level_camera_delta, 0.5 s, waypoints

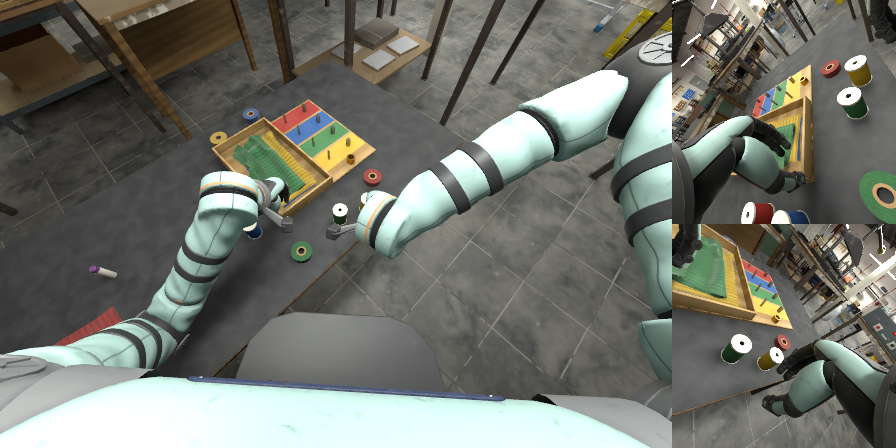R 70 476 245, 0 100 0, 16 0 99, 33, tips 13 17 105, 18 62 105, 3 62 105. L -128 475 277, 0 100 0, -17 0 -99, 33, tips 13 -17 104, 18 -62 105, 4 -61 105. Base. Camera 582, -1 90 44, 100 1 0

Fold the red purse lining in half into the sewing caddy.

R498499499500500500501t500500500i500501500 L498500498500500500499t500500500i500500500 B454534613
